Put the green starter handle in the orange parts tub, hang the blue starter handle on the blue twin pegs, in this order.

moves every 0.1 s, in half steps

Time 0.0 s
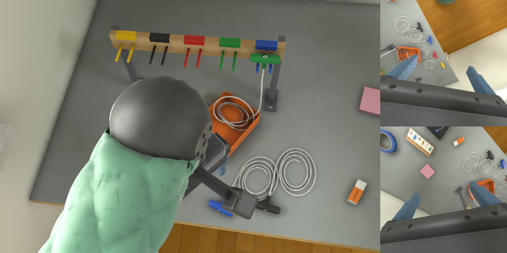C563 R584648358500600500423500436110e708614341 L486629288500600500423500436110e441595171

R499496496 L499498496500500500476
L508504509500504500500
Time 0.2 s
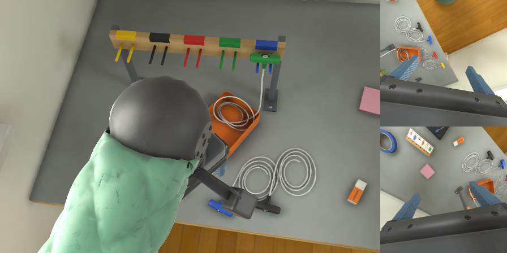C563 R584647358500600500423500436110e708614341 L486629288500600500423500436095e441595171

L517512531500510500500
R501498498 L528522556498518499500
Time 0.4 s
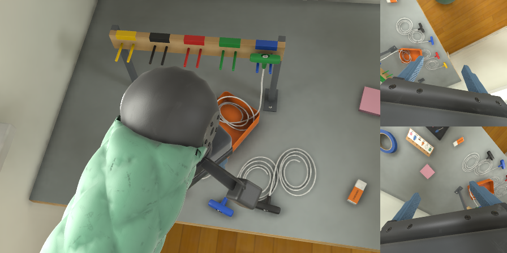C563 R584647358500600500423500436110e708614341 L488631293500600500420500440086e441595175

L536530574496522499500e515508594
L540536581496526499500e520508602
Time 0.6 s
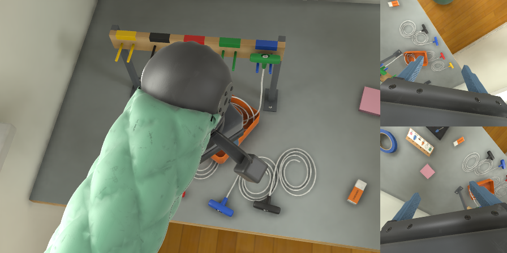C563 R584648358500600500423500436110e708614341 L493635302501600498415499447086e443595185

L540536581498526499500e522514604
L541536584498528499500e525520608
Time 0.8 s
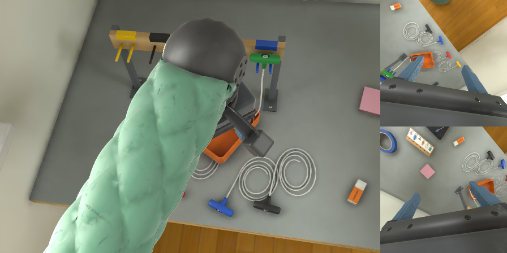C563 R584648358500600500423500436110e708614341 L497639312501600496410499456086e445596195

L540534581498526499500e530524605
L543536584498526499500e533528608
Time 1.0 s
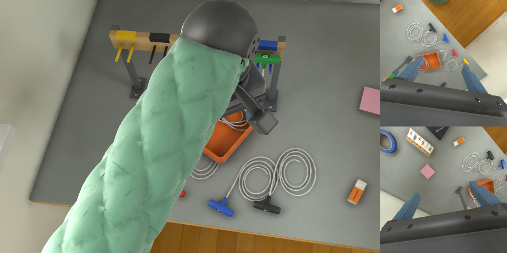C563 R584648358500600500423500436110e708614341 L501643321500600495406499466086e448598206

L542534582500526500500e536528605
L543536584498528499500e541532605
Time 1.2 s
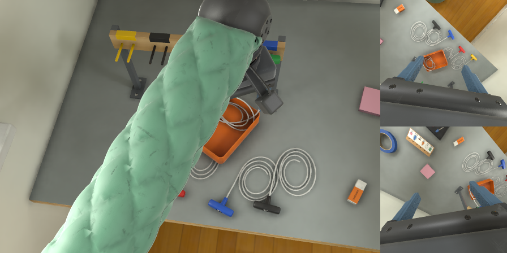C563 R584648358500600500423500436110e708614341 L506647331500600494403498476086e452600217

L539536583498526499500e544536601
L541536586498526499500e549538603
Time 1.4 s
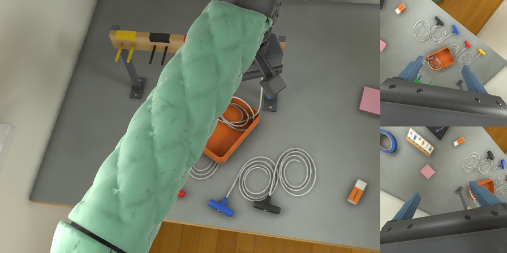C563 R584648358500600500423500436110e708614341 L510652341500600492401499485086e456603227

L541534584498528499500e554540601
L541534584498528499500e560542598
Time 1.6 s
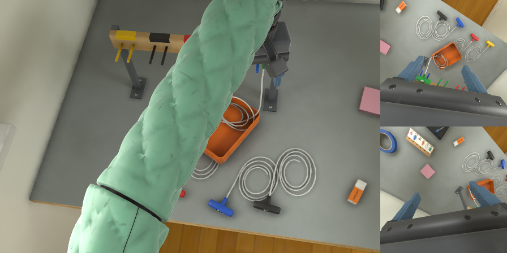C563 R584648358500600500423500436110e708614341 L515656350499600491400499496086e462607237

L540534581498526499500e561544593
L536530574500522500500e560544586
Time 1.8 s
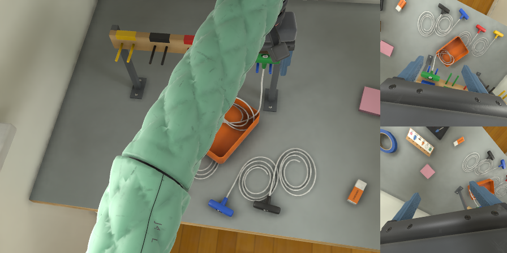C563 R584648358500600500423500436110e707614341 L519660360499600490400500506086e468610246

L531526563500520500500e557540574
L524520546500516500500e550534559
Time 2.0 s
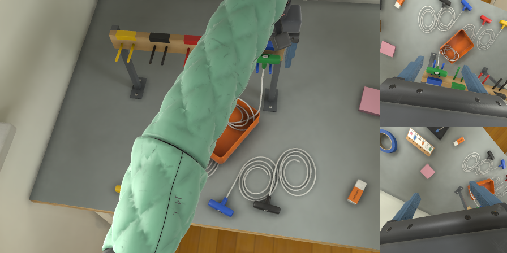C563 R584648358500600500423500436110e707614341 L522663366499599490401500513086e473614253

L516512533500512500500e541528548
L509506518e529522533
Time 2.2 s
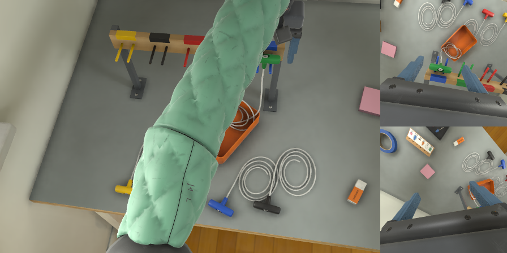C563 R584647358500600500423500436110e707614341 L524664370498599489401500517086e477615257

L503500505502502501500
hold
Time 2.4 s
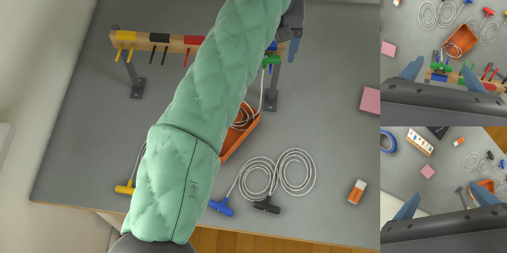C563 R584648358500600500423500436110e707614341 L524664371498599490402500517086e478616258

L499496496
hold
hold
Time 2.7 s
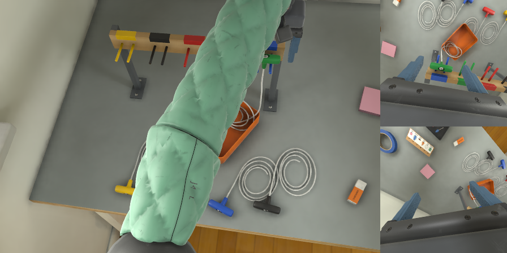C563 R584647358500600500423500436110e707614341 L524664370498599490402500517086e478616258

hold
L500494494
L498494493
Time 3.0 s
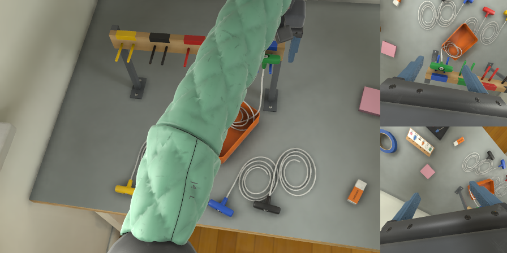C563 R584648358500600500423500436110e707614341 L524664370498599490401500517086e477616258

hold
hold
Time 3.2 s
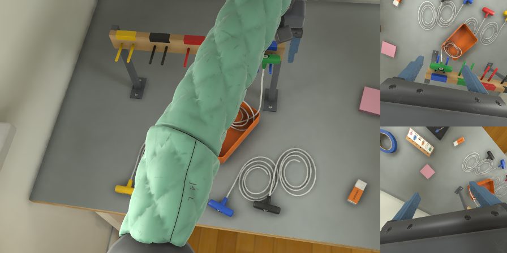C563 R584647358500600500423500436110e707614341 L524664370498599490401500517086e477615257

hold
L504516512500502500500
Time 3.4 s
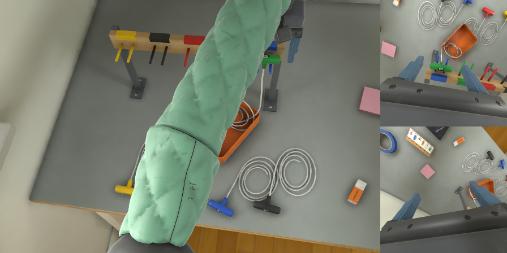C563 R584648358500600500423500436110e707614341 L524664370498599490402500517086e477615257

L506534527
L507542530499502497500
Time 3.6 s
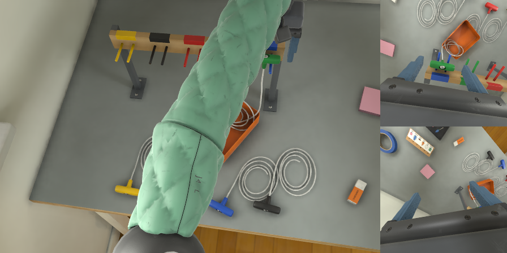C563 R584648358500600500423500436110e707614341 L525669374498599490402500518086e479619260

L503538522501502498500e524534534
L501534509
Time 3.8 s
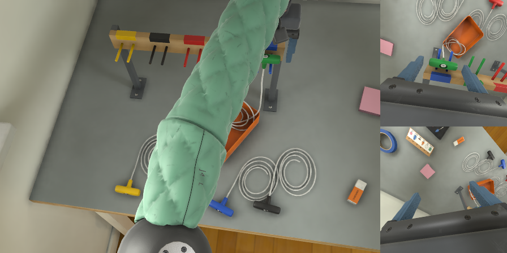C563 R584648358500600500423500436110e707614341 L525674377499599489402501519086e480621263

L502526501
L501514496
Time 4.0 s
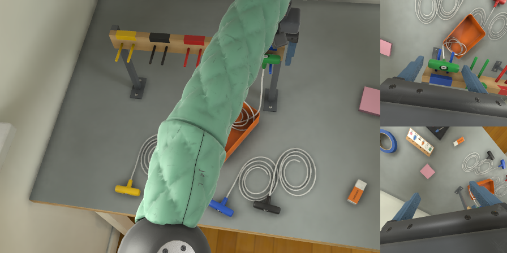C563 R584647358500600500423500436110e707614341 L525677377499599490402501519086e480623263

hold
hold
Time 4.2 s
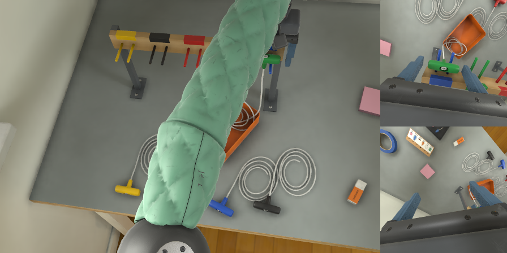C563 R584647358500600500423500436110e707614341 L525677377498599490402500519086e480623263

L501498498500500500460
L499498497500500500460
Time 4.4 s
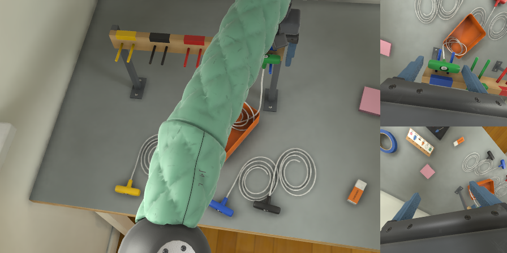C563 R584648358500600500423500436110e707614341 L525677377498599490402500519076e480623263

L499496496500500500460
L499496496500500500460
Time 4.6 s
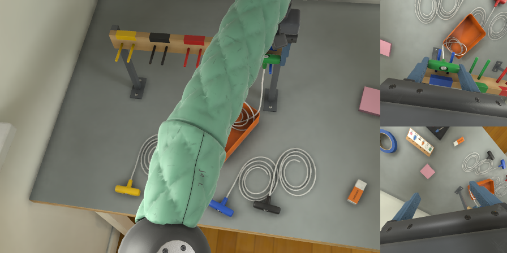C563 R584648358500600500423500436110e707614341 L525677377498599490402500519064e480623263

L499496496500500500490
L501496496500500500490
L501496496500500500490
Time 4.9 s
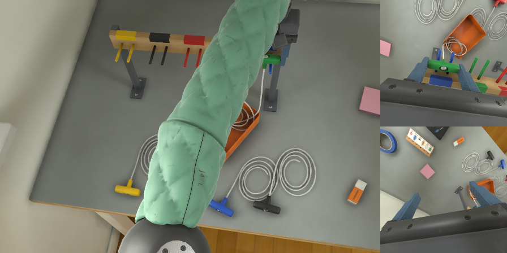C563 R584648358500600500423500436110e707614341 L525677377498599490402500519064e480623263

hold
hold
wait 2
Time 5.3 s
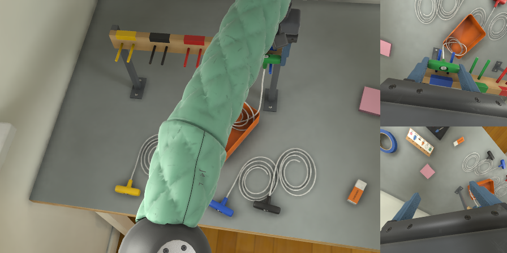C563 R584648358500600500423500436110e707614341 L525677377498599489402500519064e480623263

L496486482503502499500
L493476466507504498500
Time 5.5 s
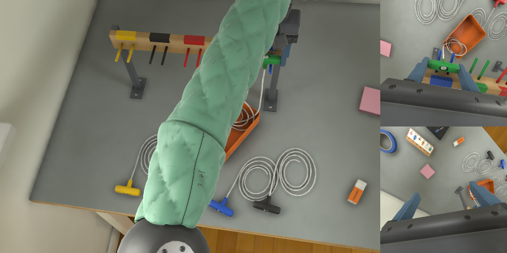C563 R584648358500600500423500436110e707614341 L525676376499599490402501520064e479623262

L488478443510506495500
L485488427513508494500e434496446
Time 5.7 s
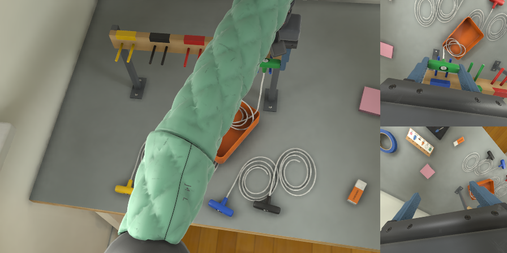C563 R584648358500600500423500436110e707614341 L524674371499600494402501522064e473621257

L480502430518512491500e424506438
L476516441521514488500e423526442
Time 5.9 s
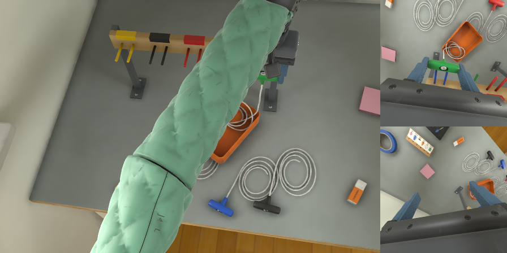C563 R584647358500600500423500436110e707614341 L522674363502600501404502526064e464620248

L472540469522516484500e431552455
L467554493526518486500
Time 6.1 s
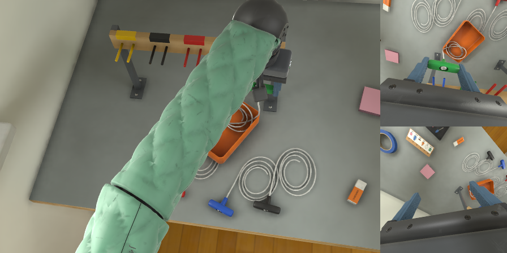C563 R584647358500600500423500436110e708614341 L519678359508599509405504532064e455624242

L465562503528518486500
L463558502529518484500
